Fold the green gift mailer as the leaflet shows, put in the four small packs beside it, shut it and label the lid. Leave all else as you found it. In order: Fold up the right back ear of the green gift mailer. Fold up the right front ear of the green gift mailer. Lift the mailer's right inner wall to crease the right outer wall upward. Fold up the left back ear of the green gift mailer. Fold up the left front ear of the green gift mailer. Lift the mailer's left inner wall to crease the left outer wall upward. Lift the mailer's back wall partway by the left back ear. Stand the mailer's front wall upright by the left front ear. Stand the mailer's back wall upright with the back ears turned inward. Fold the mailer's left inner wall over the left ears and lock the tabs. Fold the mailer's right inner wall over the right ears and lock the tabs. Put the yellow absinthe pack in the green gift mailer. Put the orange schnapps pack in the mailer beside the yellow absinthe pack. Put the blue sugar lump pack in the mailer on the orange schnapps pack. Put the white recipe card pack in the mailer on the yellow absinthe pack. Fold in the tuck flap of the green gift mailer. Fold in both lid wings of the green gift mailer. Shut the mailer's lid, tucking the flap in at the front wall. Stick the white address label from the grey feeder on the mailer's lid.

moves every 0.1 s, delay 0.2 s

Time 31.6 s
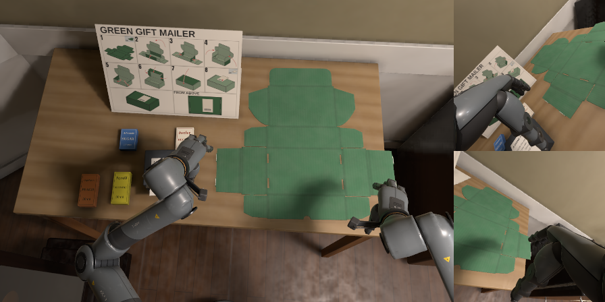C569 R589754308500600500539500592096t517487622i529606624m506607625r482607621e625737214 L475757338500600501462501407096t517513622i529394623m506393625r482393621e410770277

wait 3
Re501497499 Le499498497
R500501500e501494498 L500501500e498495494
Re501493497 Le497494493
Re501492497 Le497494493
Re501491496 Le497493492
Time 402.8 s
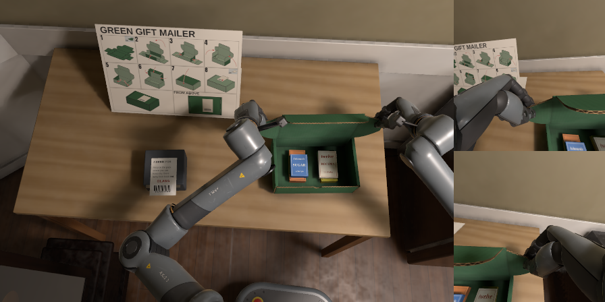C569 R599755368456589506537512592000t515538623i524550625m506554624r487542557e652740265 L519755367544590507538489408000t515461623i524449625m506445624r487458557e447739278

R496500493493517502500 L505500493493483498500
R495499493493517502500t508529487i499485493m500485493 L505500493493483498500
R493499493494518503500e491500509 L506500493494482497500
R491499492495518503500 L508500492495482497500
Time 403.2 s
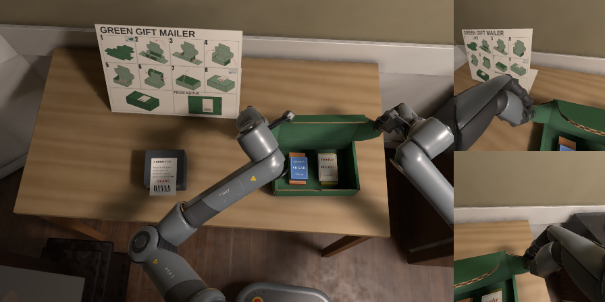C569 R599755365456589510559520578000t514538623i524550624m506555624r486543556e649741267 L520755365544589511560480423000t515461623i524450625m506445624r486457556e452741281

R488501490497516503500 L511501490497484497500
R484503486503512503500 L516503486503488497500
R480505482510507503500t508530486m500488494 L520505482509492498500
R479509480514503502500 L522509480513497499500t507470486i499517492m500512494e498510488
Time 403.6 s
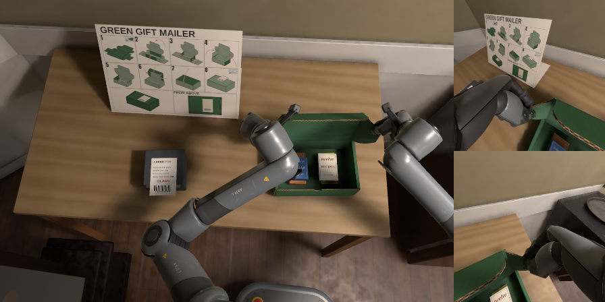C569 R596755362456589516577527558000t515538623i524550625m506553624r486543556e645742270 L523754361543589517577473442000t515461623i524449625m506446624r486457556e459744284

R481513480515500501500i499482491m500492495 L520513480516500499500
R485517480516498501500 L515517481517502499500m500509495
R488521481517497502500 L511521481517503499500
R491524482518497502500t502530486i498479491m500493497 L509524482517503499500t501469485m500510494
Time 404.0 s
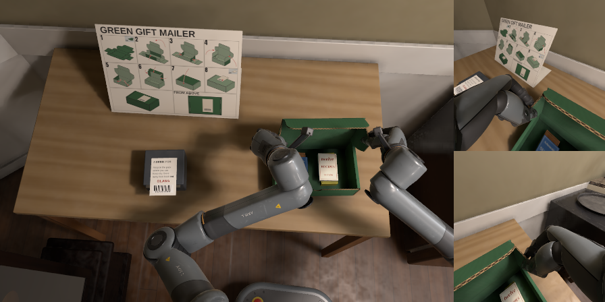C569 R591756354458583537581517556000t519537624i524554626m506551623r486543556e646749261 L529756354541583537582484446000t519462624i524445626m506449623r486457556e458748280

R493526484518497502500t501530486i498480492m500491495e510512458 L508527483517504499500
R493529486517497501500e508509460 L507529486517504499500e485504475
R494530489517496501500e504509463 L506530488517504499500e488503478
R494530490517496501500e500509465 L506530490517504499500
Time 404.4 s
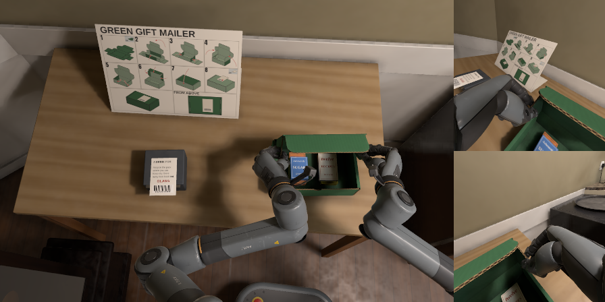C569 R590762346458569559582500558000t520537624i524555626m506551623r486543556e651755244 L530762346540570560583500444000t520462624i524444626m506449623r486457556e452752269

R495531491517497501500e497508469 L505531490516504499500e498511474
R496532493517497501500e494508474 L504533493516504500500e503516468
R496529496513496500500e491508478 L504530496513504501500e505515472
R497519499506496500500 L503520499506504501500e502506485
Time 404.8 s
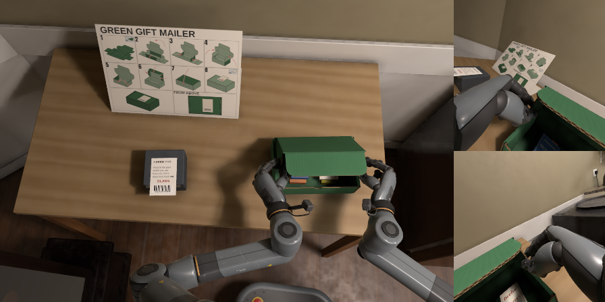C569 R589771341458550576582484555000t520537624i524556626m506550623r486543556e651759229 L530770341540550577583516446000t520462624i524444626m506449622r486457556e450755259

R497510501 Le498500495
L503507502498504500500
hold
hold
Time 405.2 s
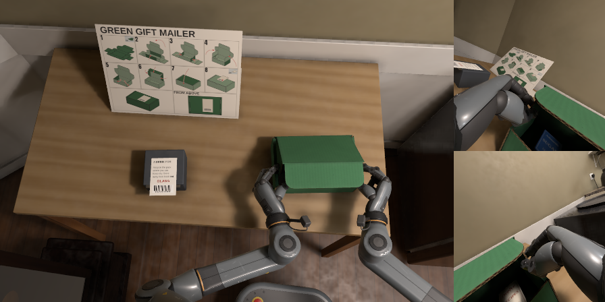C569 R589777340458538582581476553000t520537624i524556626m506550622r486543556e648761223 L530776340540538583583524449000t520463624i524444626m506449622r486457556e452760252

R497505502t500519493i499486495m500495497 L502505502t500481492i499514495m500506497
R498503502t500503499i500498499m500499499 L502504502t500497499i500502499m500501499
R499502502t500499500i500501500m500501500 L501502502t500501500i500499500m500499500
R499501502t500499500i500501500m500502500 L501501502t500501500i500498500m500498500
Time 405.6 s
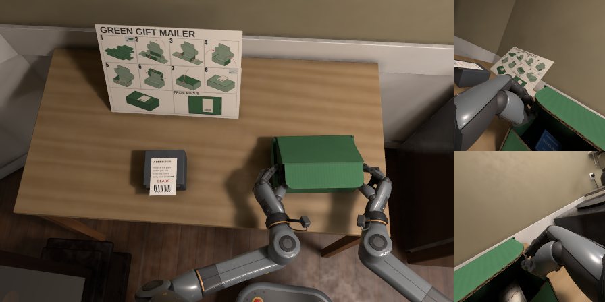C569 R589777340458538582581477553000t520537624i524556626m506550622r486543556e648762223 L530776340541538583583524449000t520463624i524444626m506450622r486457556e452760252

R500499500t500499500i500502500m500503501 L500500500t499501500i500498500m500497501
R501498497t500498499i500502499m500503500 L499498497t499502500i500498500m500496501
R501497488t499494499i501509498m500508501r500499503 L499497488t498507499i501490499m500491501r500501503
R502495479t497487499i501513497m500514501r500498506 L498495480t497513499i501487497m500486501r500501505
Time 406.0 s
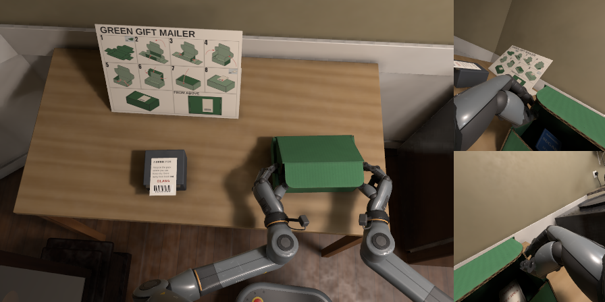C569 R589777340456540580580477555005t520534624i525559627m506553623r486543556e649761223 L530776340543540581581523446006t520466624i525440626m506447622r486457556e451759252

R511493477t497484500i501515499m500518502r500497506 L491494477t497515499i501486498m500483501r500501505e486491488
R521492482t498491500i501509500r500498506e508490471 L481492481t498509500i501493499r500501505e479484489
R530490490499498498500t499497500i500503501r500499505e506490467 L471492491499502501500t499503500m500493501r500501505e472476485
R534487496497496496500e508486471 L467493501498505503500r500501505e471473479
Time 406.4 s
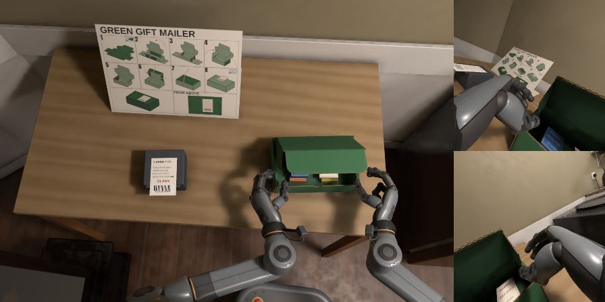C569 R592774332455540580580477556034t518521623i526573624m506569624r487541562e652758217 L528774332543540581581523446033t517479623i526427624m506431624r487458561e447757248

R527481501495492491500i500499500m500501500e518478487 L478495513496510507500e478476484
R516477505492488487500 L493498523495515510500e485479501
R509476507491486486500 L502500529494517512500e487478517
R506478508490486486500 L505502531494518512500e489476524
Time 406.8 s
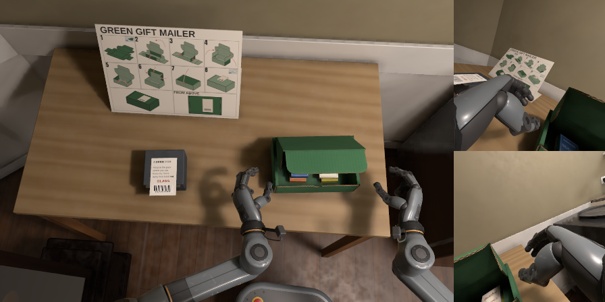C569 R604768330453549573572474564037t517520623i526574625m506573625r487540566e657751206 L517771333548547574572526436037t517480623i526426624m506427625r487460567e436746241

R505478507490486485500 L505502530493518512500e491475527
R504477506490486485500 L505501529493518512500e493475528
R504477506490486485500 L505501529494518512500e496475529
R504479506491487486500 L507502528494517512500
